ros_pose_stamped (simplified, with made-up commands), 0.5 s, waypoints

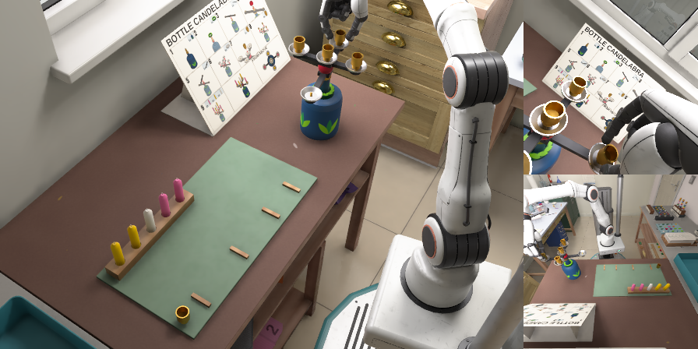R 470 -457 1030, 1 1 -100, 100 -9 0, 14, tips 13 43 177, 31 93 178, 9 63 99, -13 57 89, -30 58 80. Camera 188 834 1934, 24 -62 -75, -93 -37 1
pose: {position: {x: 0.4699, y: -0.4566, z: 1.0298}, orientation: {x: -0.739, y: -0.674, z: -0.007, w: 0.003}}
gripper: {position: 0.0137}
thumb: {thumb_x: 0.0126, thumb_y: 0.0430, thumb_z: 0.1765}
index: {index_x: 0.0310, index_y: 0.0929, index_z: 0.1779}
middle: {middle_x: 0.0094, middle_y: 0.0630, middle_z: 0.0994}
ring: {ring_x: -0.0134, ring_y: 0.0574, ring_z: 0.0888}
little: {little_x: -0.0304, little_y: 0.0579, little_z: 0.0803}

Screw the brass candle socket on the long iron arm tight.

pose: {position: {x: 0.4694, y: -0.4570, z: 1.0298}, orientation: {x: -0.739, y: -0.674, z: -0.006, w: 0.004}}
gripper: {position: 0.0004}
thumb: {thumb_x: 0.0154, thumb_y: 0.0674, thumb_z: 0.1749}
index: {index_x: 0.0334, index_y: 0.0683, index_z: 0.1738}
middle: {middle_x: 0.0094, middle_y: 0.0629, middle_z: 0.0985}
ring: {ring_x: -0.0135, ring_y: 0.0574, ring_z: 0.0888}
little: {little_x: -0.0302, little_y: 0.0579, little_z: 0.0805}
